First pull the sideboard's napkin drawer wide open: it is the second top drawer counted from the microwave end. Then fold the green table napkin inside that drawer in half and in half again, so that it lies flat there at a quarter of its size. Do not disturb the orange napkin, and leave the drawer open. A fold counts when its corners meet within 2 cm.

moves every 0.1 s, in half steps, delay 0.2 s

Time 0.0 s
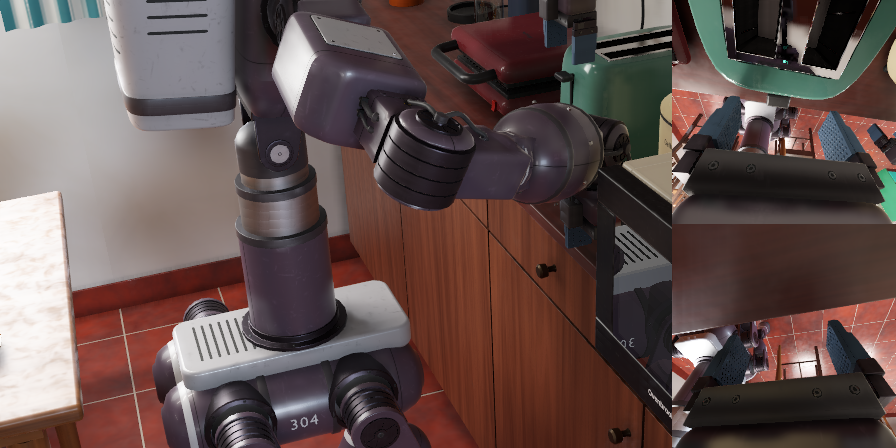C527 R576700592499600500527500404094e516629535 L585656695500600500528500404094e546615772

hold
R492502508502500496500
R478506520502500490500
R456512536504500482500
R440518550508500474500
R430524562510500470500
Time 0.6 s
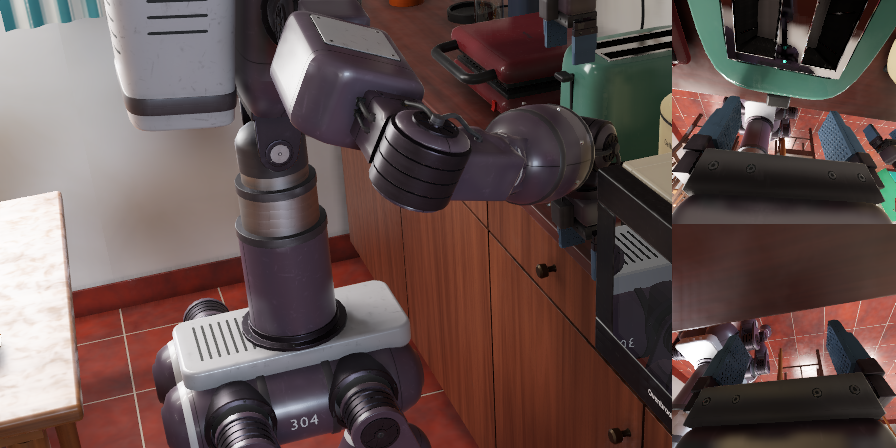C527 R571702596506600501527500404094e512629534 L585656695500600500528500404094e546614772

R430528568510498468466
R438536572510498466500
R448546574510500464500
R460556576510500464500
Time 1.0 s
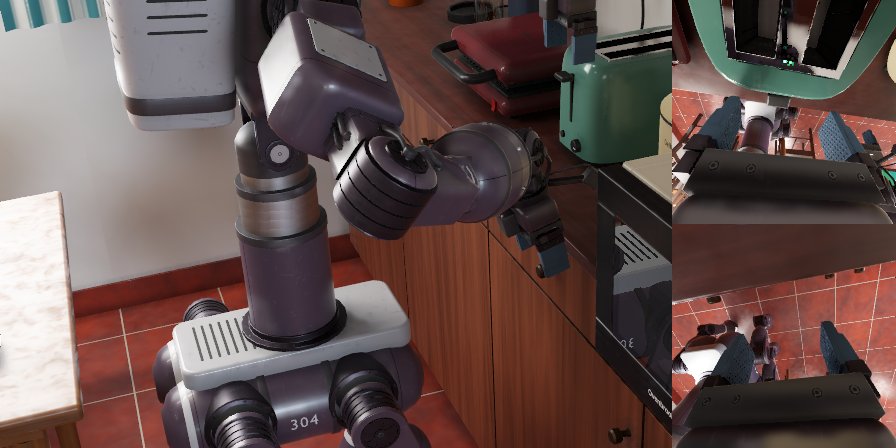C527 R557708610529595508527500404066e500641534 L585656695500600500528500404094e546615772

R474562578510500466500
R482564576508500468500
R484562574508500468500
R486554560506500472500
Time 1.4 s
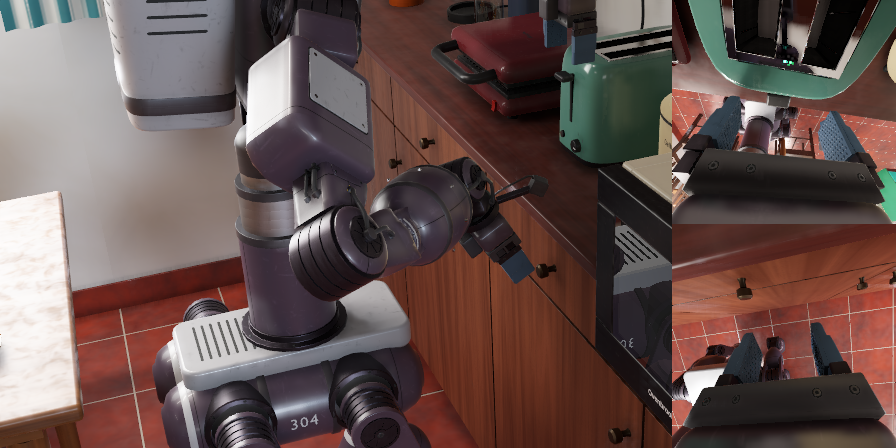C527 R550720627552584515527500404060e484667546 L585656695500600500528500404094e546615772

R490540542504500480500
R496524524504500490500
R498510510502500496500
hold
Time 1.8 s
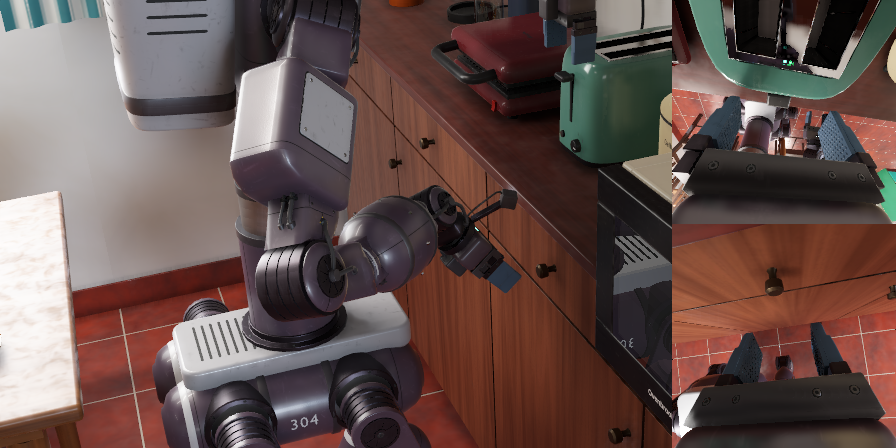C527 R548729637564575518527500404060e473678556 L585656695500600500528500404094e546614772

hold
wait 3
R502500498
hold
hold
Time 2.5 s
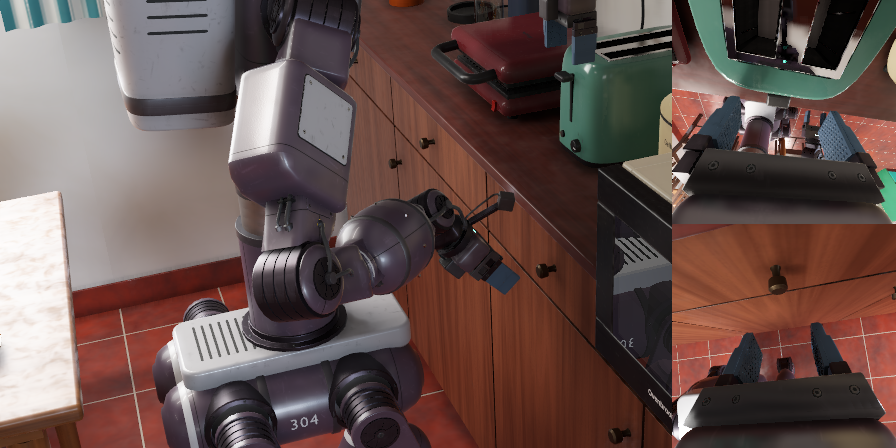C527 R548729637564574518527500404060e473679557 L585656695500600500528500404094e546615772

R504500502500500500490
R516504504
R532510508
R548512514e546516512
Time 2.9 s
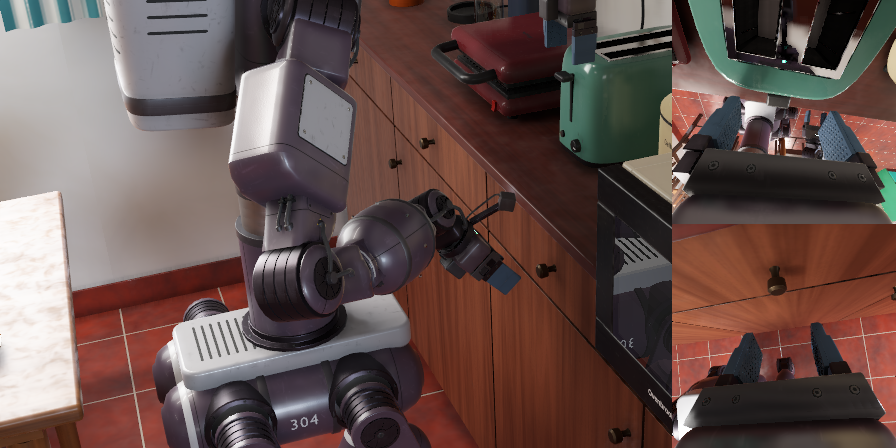C527 R548730637564574518527500404060e474679557 L585656695500600500528500404094e546614772

R556514516
R552514514
R542512510
R534508508
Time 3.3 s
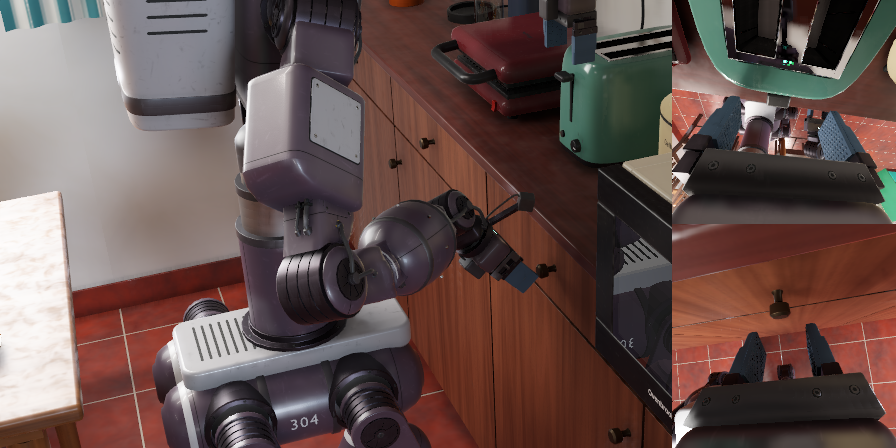C527 R559732640564574518527500404050e484683561 L585656695500600500528500404094e546614772

R530508508
R518504506
R506502502
hold
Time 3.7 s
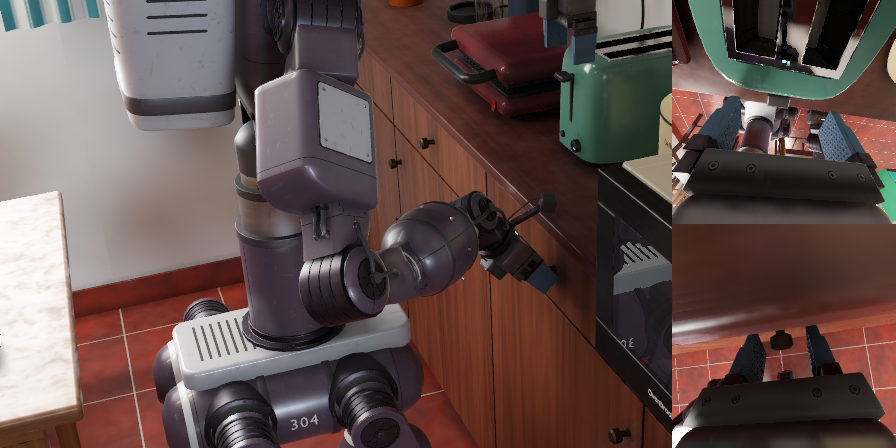C527 R566734642564574518527500404050e489685563 L585656695500600500528500404094e546614772

R500500500500500500460
R500500500500500500460
R500500500500500500460
hold
R500500500500500500461
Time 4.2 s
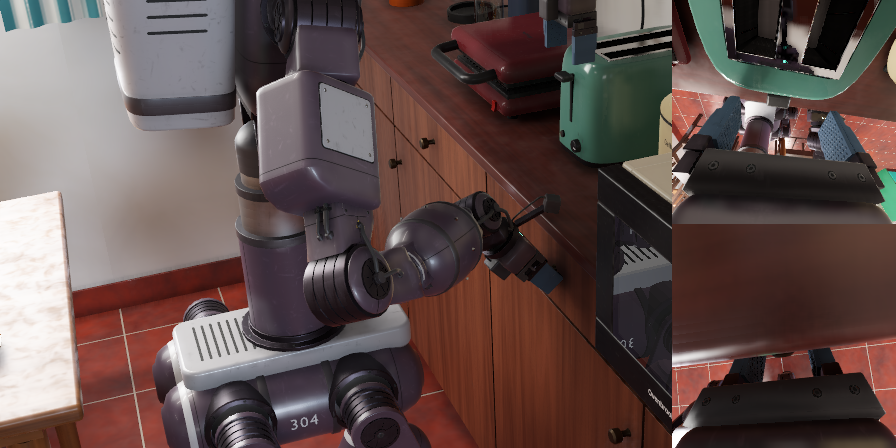C527 R566735642564574518527500404039e489685563 L585656695500600500528500404094e546614772

hold
R500500498
L500500500
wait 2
R480500492
R458500486
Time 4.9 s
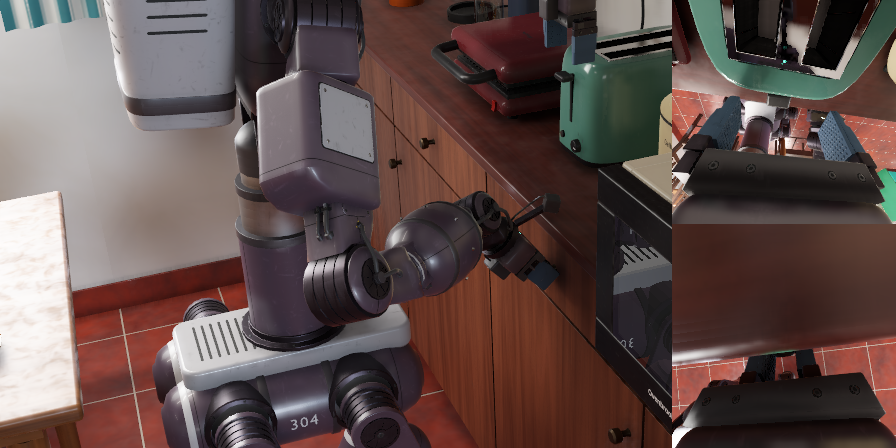C527 R566735642564574518527500404024e489685563 L585656695500600500528500404094e546614772

R434500480e448480476
R422500476e440476474
R418500476e432474476
R418500476
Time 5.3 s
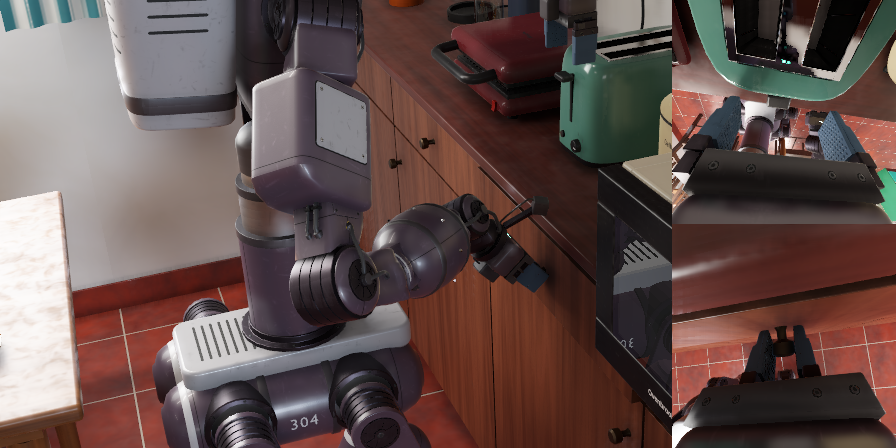C527 R558734640565574518527500404024e480682560 L585656695500600500528500404094e546614772

R420502476
R418502476
R418502476
R418502474e432458484
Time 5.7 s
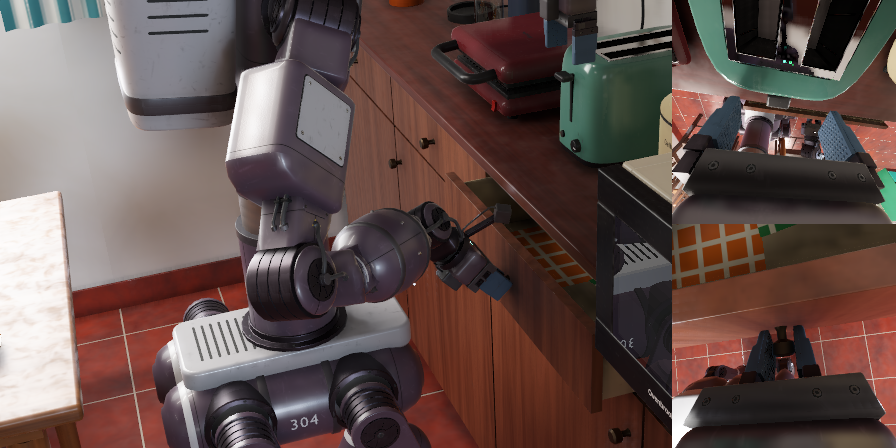C527 R542734636565574518527500404024e465677557 L585656695500600500528500404094e546614772

R418502476
R418502474
R418502474
R418502474e432450496
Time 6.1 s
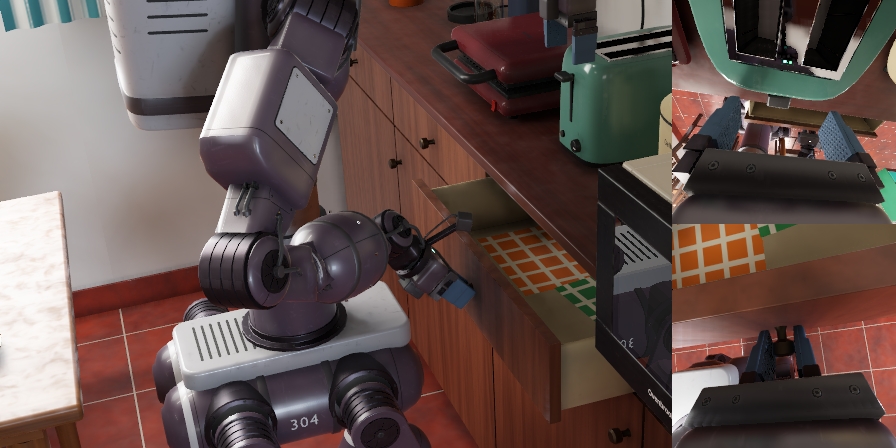C527 R527734631565574518527500404024e451669555 L585656695500600500528500404094e546614772

R418502474
R418502474
R418502474
R420504476e436444508
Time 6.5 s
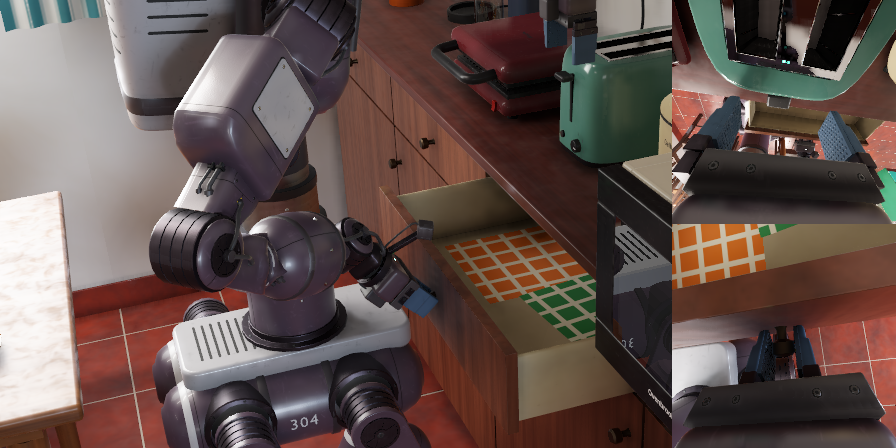C527 R512734627565574518527500404024e436659555 L585656695500600500528500404094e546614772

R428504478e444450510
R438504480
R446504482
R454504484498500502525
